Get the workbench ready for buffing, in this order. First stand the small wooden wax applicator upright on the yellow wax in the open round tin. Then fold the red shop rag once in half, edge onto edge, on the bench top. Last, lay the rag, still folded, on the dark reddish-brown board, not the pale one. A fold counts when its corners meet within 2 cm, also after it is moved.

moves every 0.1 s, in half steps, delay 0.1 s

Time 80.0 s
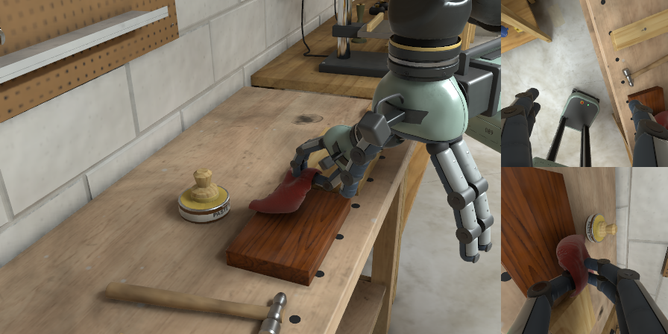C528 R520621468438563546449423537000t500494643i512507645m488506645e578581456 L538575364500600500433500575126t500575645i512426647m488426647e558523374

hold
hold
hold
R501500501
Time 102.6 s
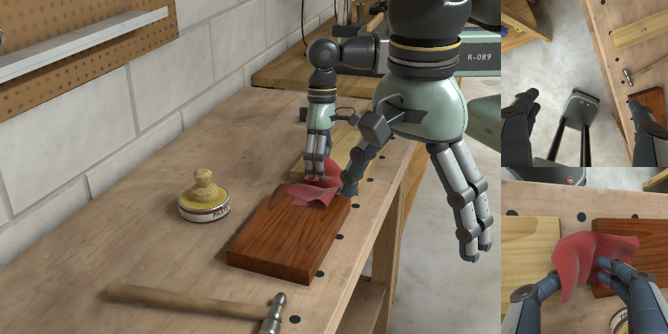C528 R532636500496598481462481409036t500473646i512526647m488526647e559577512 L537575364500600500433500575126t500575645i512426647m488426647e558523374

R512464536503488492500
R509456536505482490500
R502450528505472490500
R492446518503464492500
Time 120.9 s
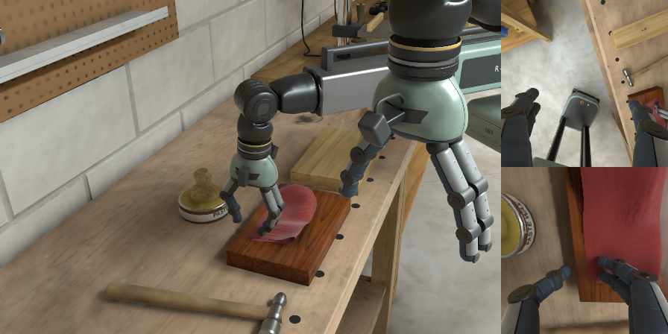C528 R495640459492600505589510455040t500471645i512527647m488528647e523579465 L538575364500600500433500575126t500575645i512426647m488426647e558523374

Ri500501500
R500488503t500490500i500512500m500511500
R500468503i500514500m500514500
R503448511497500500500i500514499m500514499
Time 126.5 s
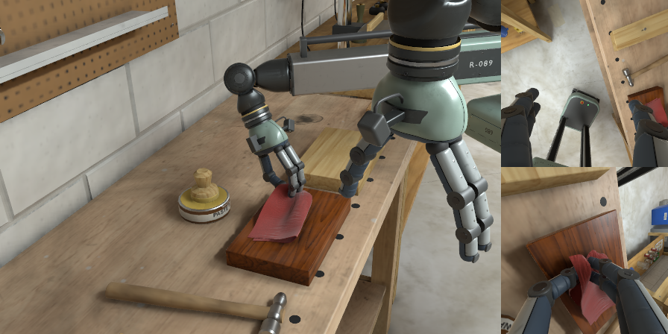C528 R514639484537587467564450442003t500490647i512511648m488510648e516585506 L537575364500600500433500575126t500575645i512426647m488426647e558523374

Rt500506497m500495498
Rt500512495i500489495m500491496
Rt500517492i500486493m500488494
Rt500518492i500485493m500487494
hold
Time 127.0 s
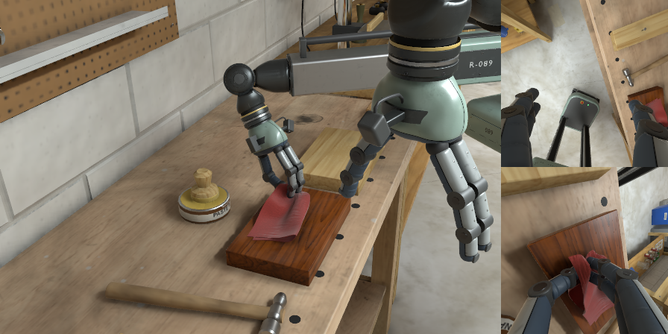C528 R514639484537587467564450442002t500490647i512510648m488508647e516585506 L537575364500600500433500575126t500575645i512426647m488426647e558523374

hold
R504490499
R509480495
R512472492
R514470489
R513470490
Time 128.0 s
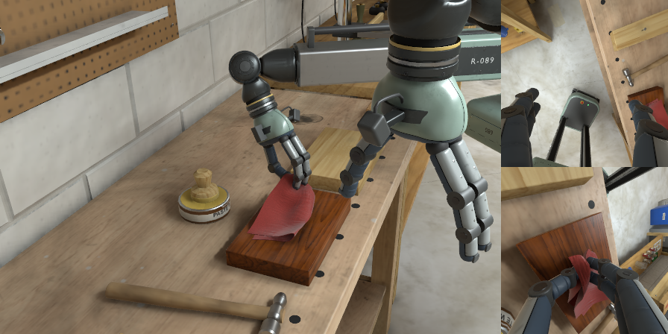C528 R517632482537587467564450442002t500490647i512510648m488508647e519579504 L537575364500600500433500575126t500575645i512426647m488426647e558523374

hold
hold
R498500513
R495502524
R493506534
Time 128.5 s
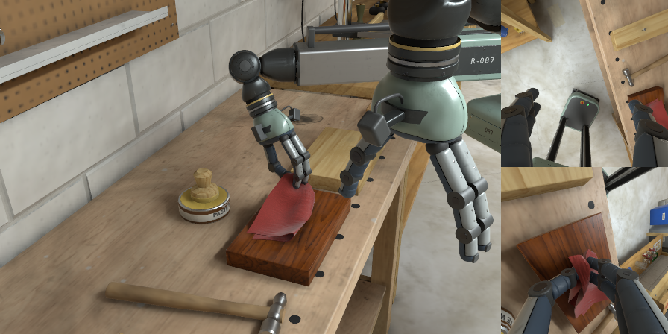C528 R517632483537587467564450442002t500490647i512510648m488508647e519579505 L537575364500600500433500575126t500575645i512426647m488426647e558523374

R492508535500498500500
R492512532500496500500
R494514528500492500500
R494516522500490500500
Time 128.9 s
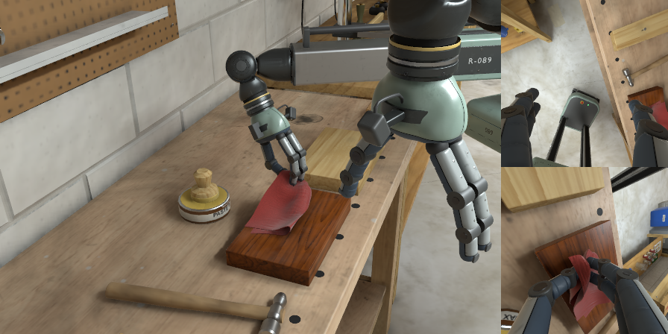C528 R515634489538586467565450443002t500490647i512510648m488508647e517581509 L537575364500600500433500575126t500575645i512426647m488426647e558523374

R494516520500490500500
R495512515500492500500
hold
hold
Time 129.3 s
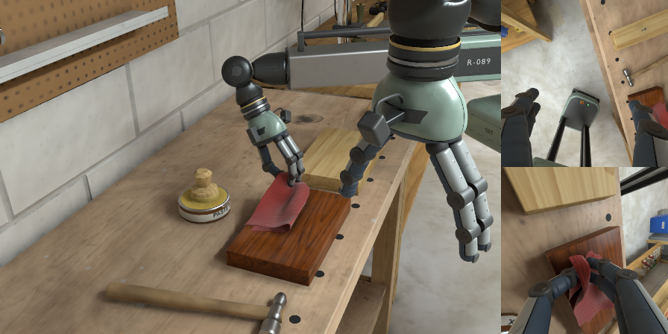C528 R515637492540586469568450447002t500490647i512510648m488508647e515583511 L537575364500600500433500575126t500575645i512426647m488426647e558523374

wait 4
R500496497
hold
hold
hold
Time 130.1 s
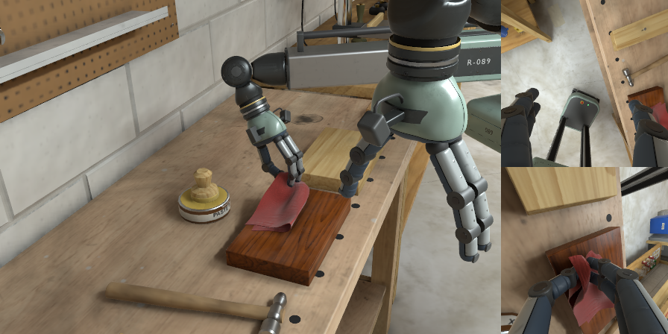C528 R515636492540586469568450447002t500490647i512510648m488508647e515583511 L537575364500600500433500575126t500575645i512426647m488426647e558523374

R503498489
R505496476
R507494466
R507494463
R507494463
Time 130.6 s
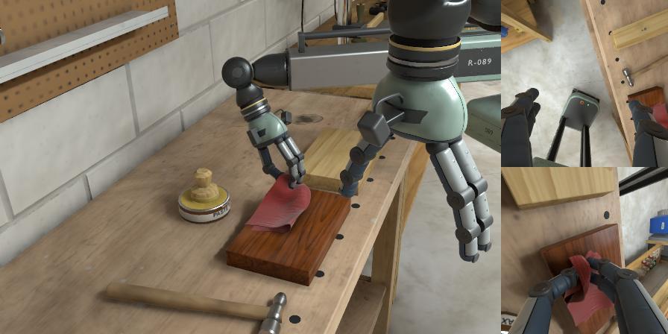C528 R515636488540586469568450447002t500490647i512510648m488508647e516583507 L537575364500600500433500575126t500575645i512426647m488426647e558523374

R507494466
R505496476
hold
hold
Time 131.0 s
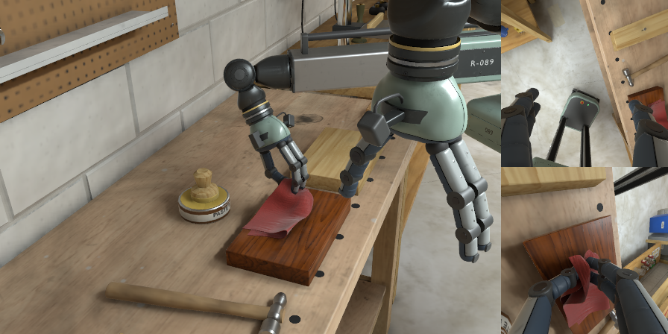C528 R516636482540586469568450447002t500490647i512510648m488508647e517582503 L537575364500600500433500575126t500575645i512426647m488426647e558523374

hold
R501496501m500488495
R501492501t500511495i500491496m500494497
R500490500t500498498i500502498m500504499
R500490500t500490499i500509499m500511500
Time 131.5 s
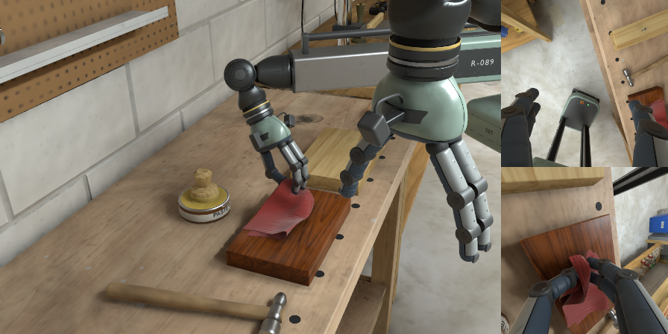C528 R516635482540586469568450447003t500490646i512510648m488509647e517582503 L537575364500600500433500575126t500575645i512426647m488426647e558523374

R500492500t500488499i500510499m500512500
R500492500t500489500i500509500
Rt500495500m500504500
Rt500499500i500502500
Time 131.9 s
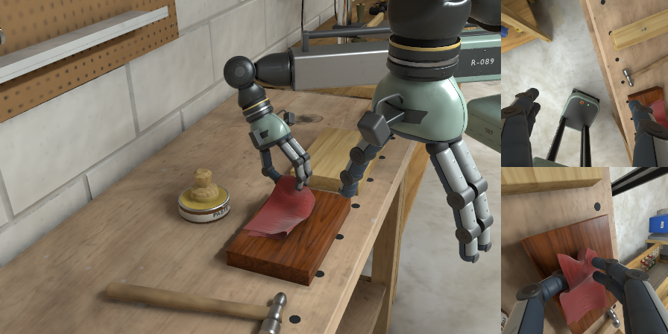C528 R516634482540586469568450447025t500478645i512520647m488520647e517581503 L537575364500600500433500575126t500575645i512426647m488426647e558523374

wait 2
R500490503
R498484504
R496476504
R496476504
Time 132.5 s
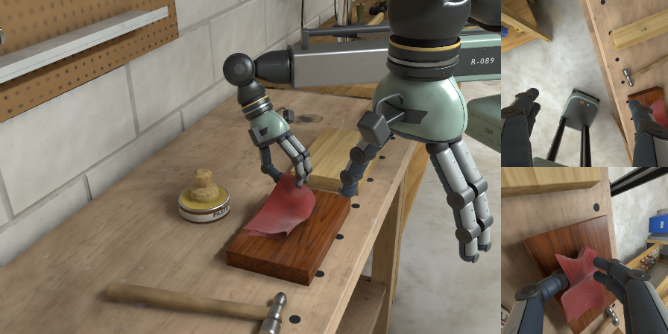C528 R516632483540586469568450447025t500479645i512520647m488520647e516579503 L537575364500600500433500575126t500575645i512426647m488426647e558523374

R497482503
hold
hold
hold
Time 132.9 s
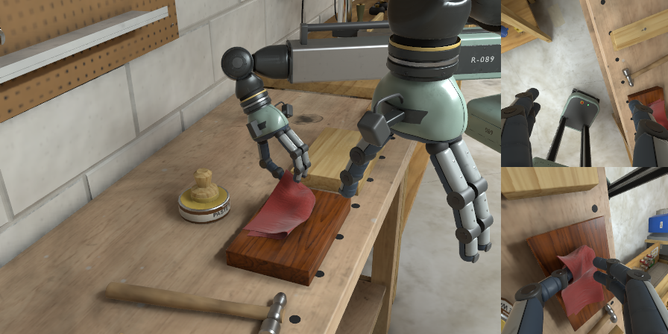C528 R515630483540586469568450447025t500479645i512520647m488520647e516577504 L537575364500600500433500575126t500575645i512426647m488426647e558523374

hold
hold
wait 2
Rt500505500i500495500m500494500
hold
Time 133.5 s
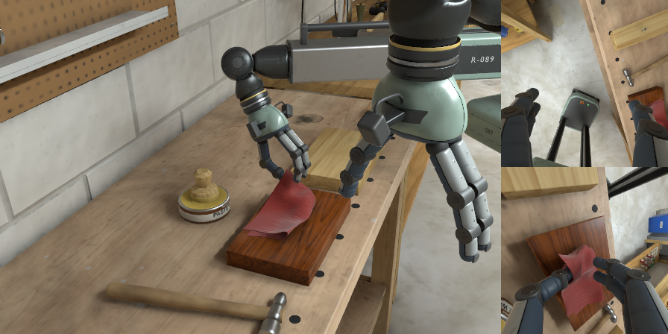C528 R515630483540586469568450447023t500479645i512520647m488520647e516577504 L537575364500600500433500575126t500575645i512426647m488426647e558523374

Rt500505500i500495500m500494500
Rt500505500i500495500m500494500
Rt500505500i500495500m500494500
Rt500505500i500495500m500494500
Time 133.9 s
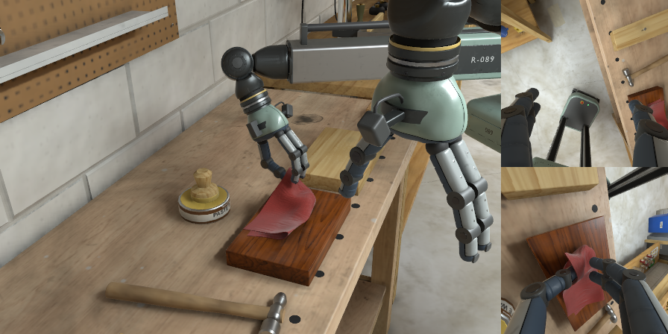C528 R515630483540586469568450447010t500486645i512514647m488512647e516577504 L537575364500600500433500575126t500575645i512426647m488426647e558523374

Rt500505500i500494500m500494500
Rt500505500i500494500m500494500
Rt500505500i500494500m500494500
Rt500505500i500494500m500493500
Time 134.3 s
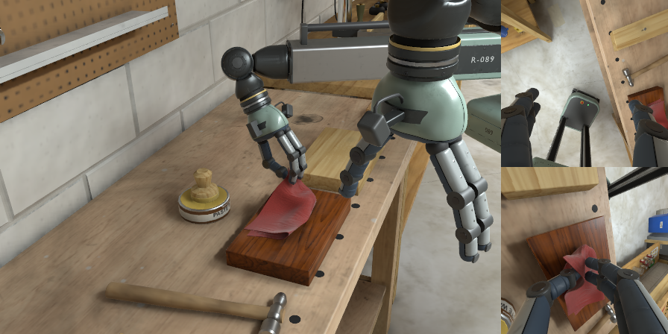C528 R515630483540586469568450447000t500490646i512508647m488507648e516577504 L537575364500600500433500575126t500575645i512426647m488426647e558523374

Rt500506499i500493499m500493499
Rt500502499i500492499
Rt500508496i500493497m500492496
Rt500514494i500490495m500488494
Rt500519492i500487493m500486493
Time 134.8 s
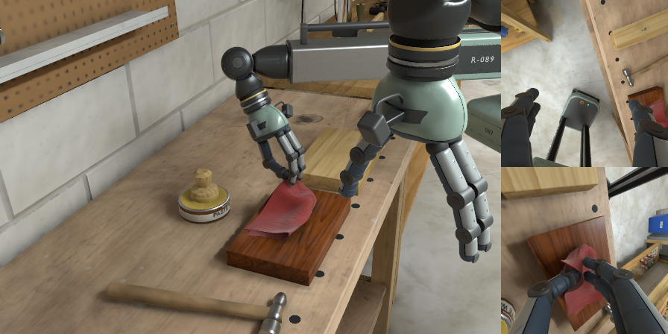C528 R515630483540586469568450447000t500490647i512506648m488504648e516577504 L537575364500600500433500575126t500575645i512426647m488426647e558523374

Rt500518492
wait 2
R506490494504500507500
R513480490510500513500
R520470484516500520500
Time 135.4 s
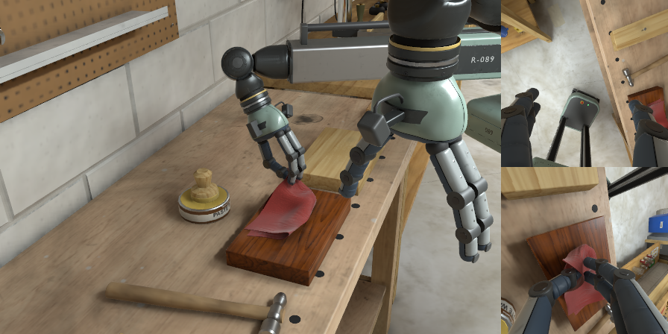C528 R515629483538588470569452446000t500491647i512507648m488504648e518575502 L537575364500600500433500575126t500575645i512426647m488426647e558523374

R526468481521500525500
R530468477520500527500
R532472475520500527500
R530476477518500525500
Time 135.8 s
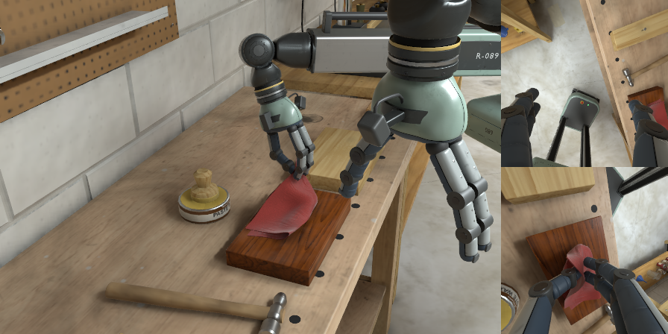C528 R520624480525595481575469442000t500491647i512507648m488504648e531568494 L537575364500600500433500575126t500575645i512426647m488426647e558523374

R525482479515500519500
R516488488510500513500
hold
hold
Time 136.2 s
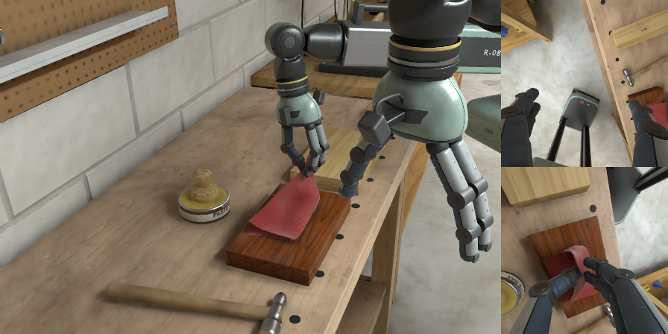C528 R523622477514598489578482440000t500491646i512507648m488504648e539565488 L537575364500600500433500575126t500575645i512426647m488426647e558523374

hold
hold
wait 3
R504496499504506499500
R509496497509512497500
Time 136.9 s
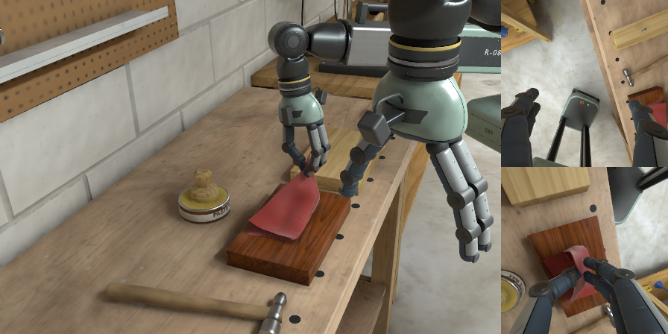C528 R523622477514598490577483439000t500491646i512507648m488504648e539565488 L537575364500600500433500575126t500575645i512426647m488426647e558523374

R516494496513522496500
R521494493516528496500
R524492494518534496500
R524492494521536496500
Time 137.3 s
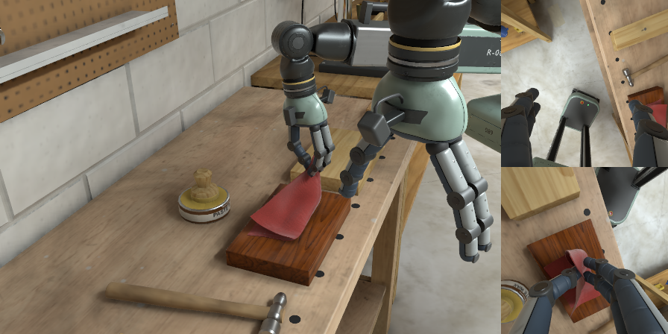C528 R526621476515599496567487426000t500491646i512507648m488504648e541564484 L537575364500600500433500575126t500575645i512426647m488426647e558523374

R524492494521536496500
R521494493521534496500
R518494496516528496500
R514494498513520496500
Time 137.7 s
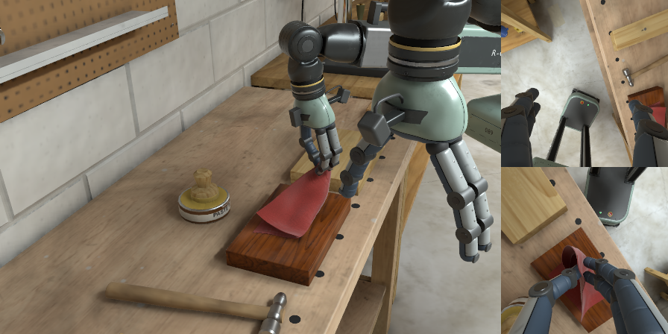C528 R530620475517598505550496413000t500491646i512507648m488504648e544563479 L537575364500600500433500575126t500575645i512426647m488426647e558523374

R510496499507512499500
R504498499
hold
hold
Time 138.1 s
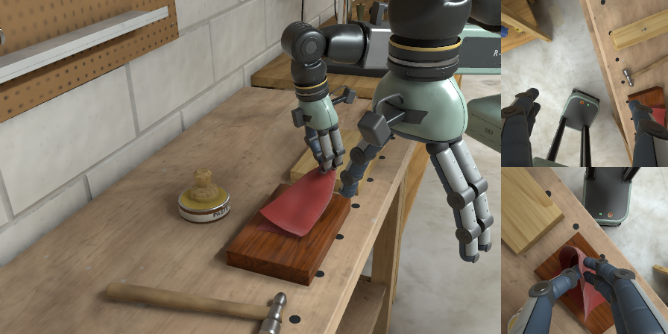C528 R531620475518598507545498411000t500491646i512506648m488504648e544563478 L537575364500600500433500575126t500575645i512426647m488426647e558523374

hold
R503486506499496501500
R504472510497492503500
R505460514496488504500
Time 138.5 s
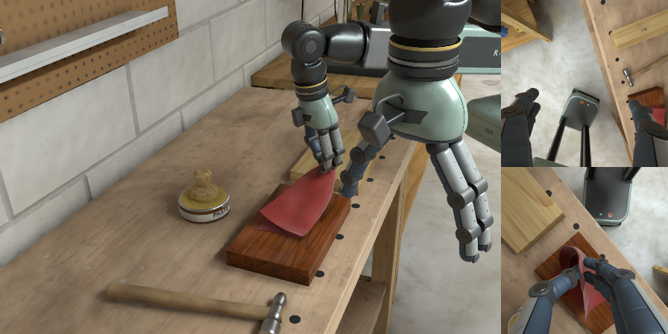C528 R532618476517598507547498412000t500491646i512506648m488504648e545562479 L537575364500600500433500575126t500575645i512426647m488426647e558523374

R504458516497486506500
R504460516497486506500
R505464514498486504500
R504474510
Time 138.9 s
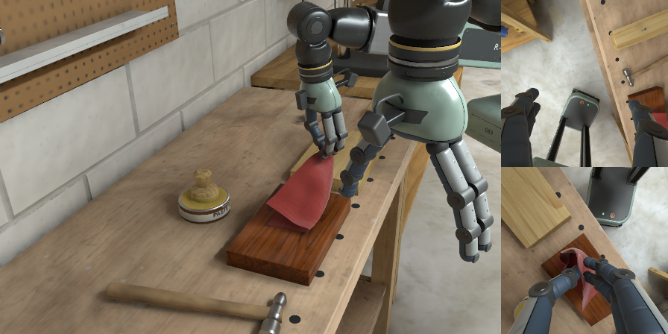C528 R532611478513599506554498416000t500491646i512506648m488504648e547556481 L537575364500600500433500575126t500575645i512426647m488426647e558523374

R503486506
hold
hold
hold
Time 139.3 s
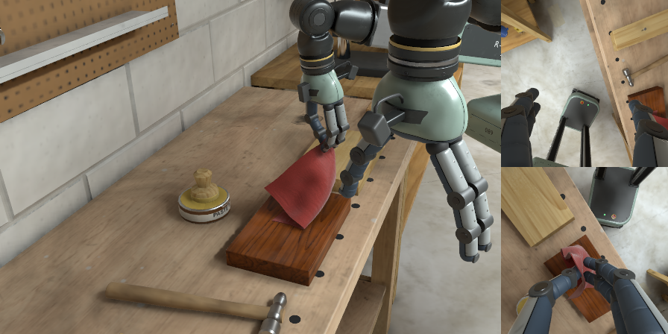C528 R532610479513599507556498417000t500491646i512506648m488504648e548555482 L537575364500600500433500575126t500575645i512426647m488426647e558523374

hold
hold
hold
hold
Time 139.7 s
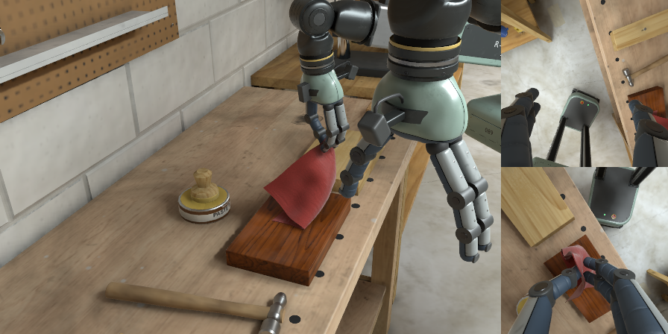C528 R532610479513599507556498417000t500491646i512506648m488504648e548555482 L537575364500600500433500575126t500575645i512426647m488426647e558523374

hold
hold
hold
hold
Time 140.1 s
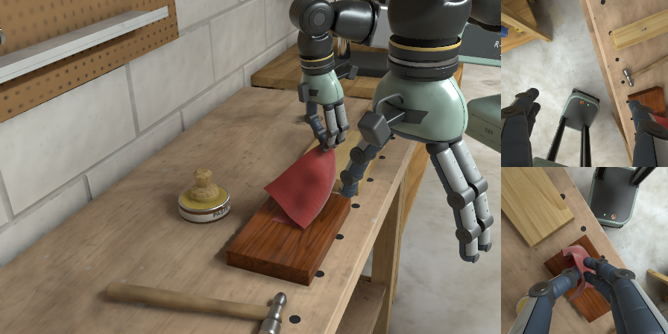C528 R532610479513599507556498417000t500491646i512506648m488504648e548555482 L537575364500600500433500575126t500575645i512426647m488426647e558523374

hold
hold
hold
hold
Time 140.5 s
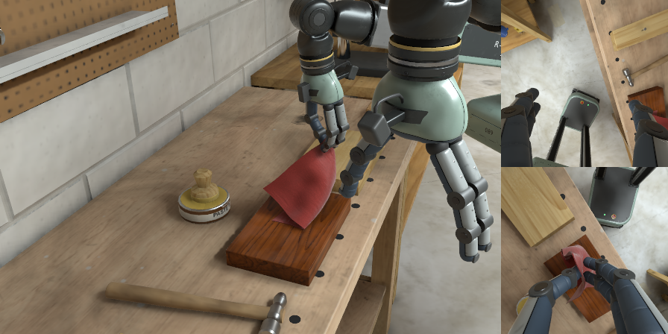C528 R532610479513599507556498417000t500491646i512506648m488504648e548555482 L537575364500600500433500575126t500575645i512426647m488426647e558523374

R499484499497496503500
R497470497496490507500
R496458496493486510500
R495456491491484511500
R490458487491484511500
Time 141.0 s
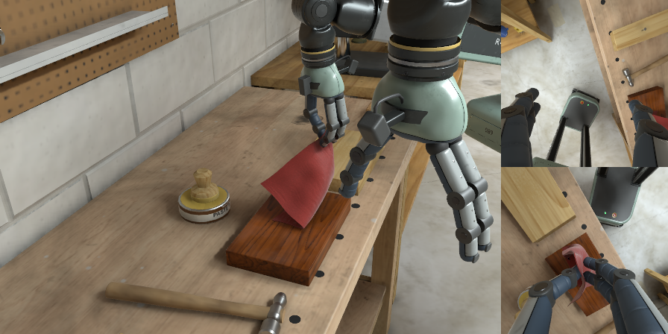C528 R532605478509600504560498420000t500491646i512506648m488504648e550550482 L537575364500600500433500575126t500575645i512426647m488426647e558523374

R483462483493482510500
R481468480493482507500
R479474478493484507500
R486484485
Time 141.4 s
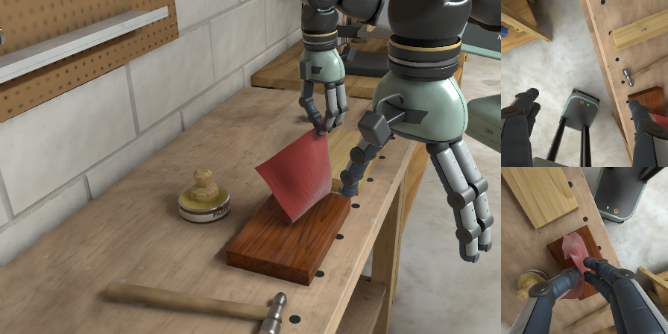C528 R529599475503600500569498427000t500491646i512506648m488504648e549545482 L537575364500600500433500575126t500575645i512426647m488426647e558523374

hold
hold
hold
hold
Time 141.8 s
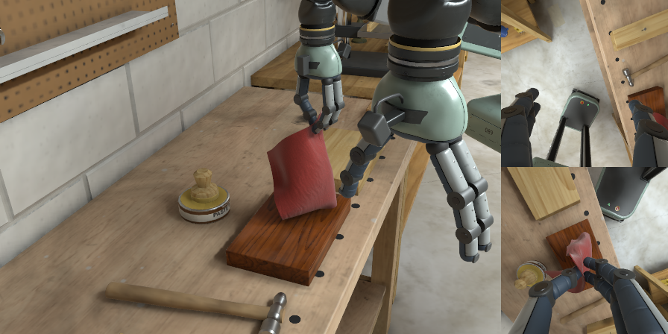C528 R527597473502600499571498429000t500491646i512506648m488504648e549544481 L537575364500600500433500575126t500575645i512426647m488426647e558523374

hold
hold
hold
hold
